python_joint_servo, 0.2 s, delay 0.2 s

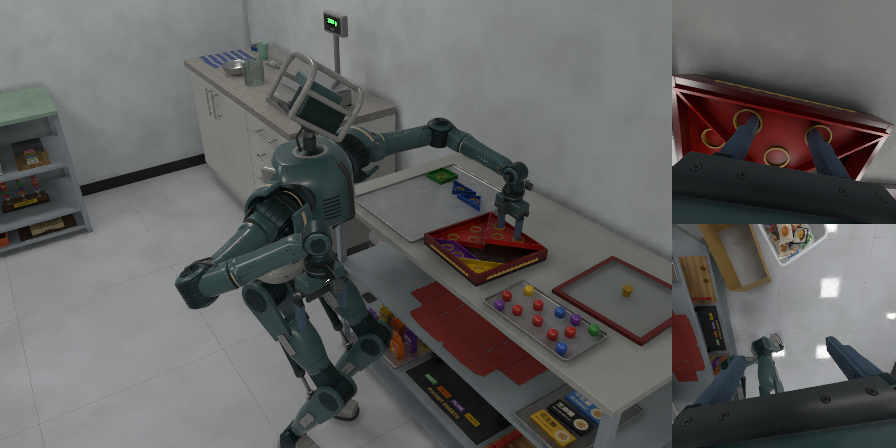R joints 148 94 -123 124 -78 113 -128, 298 -405 216, 0 -1 -100, -32 -95 1, 110. L joints 92 57 -103 77 -87 79 76, 521 399 50, 1 0 -100, 83 -55 1, 67. Torso joints 339. Base. Camera 900 -1314 1118, -44 73 -52, 87 49 -5
right.servo_j([2.586, 1.634, -2.147, 2.160, -1.368, 1.968, -2.232])
right.gripper.move(0.110)
left.servo_j([1.599, 0.996, -1.796, 1.345, -1.514, 1.370, 1.327])
left.gripper.move(0.067)
torso.move(0.339)
base.move(0.000, 0.000, 0.000)

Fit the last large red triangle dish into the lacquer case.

left.servo_j([1.579, 0.991, -1.799, 1.334, -1.518, 1.349, 1.323])
left.gripper.move(0.061)
